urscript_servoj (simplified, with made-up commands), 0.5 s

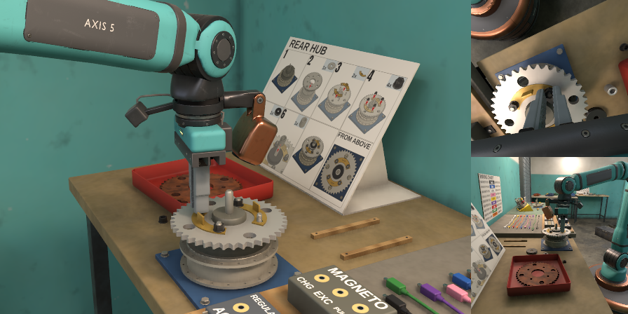R joints -25 -10 114 0 77 35, 499 203 105, 0 0 -100, 17 98 0, 12. Base. Camera 180 -513 438, 44 84 -32, 89 -47 0
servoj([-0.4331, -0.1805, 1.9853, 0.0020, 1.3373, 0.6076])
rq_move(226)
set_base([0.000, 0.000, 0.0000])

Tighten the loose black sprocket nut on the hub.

servoj([-0.4359, -0.1791, 1.9843, -0.0038, 1.3356, 1.8713])
rq_move(254)
set_base([0.000, 0.000, -0.0002])
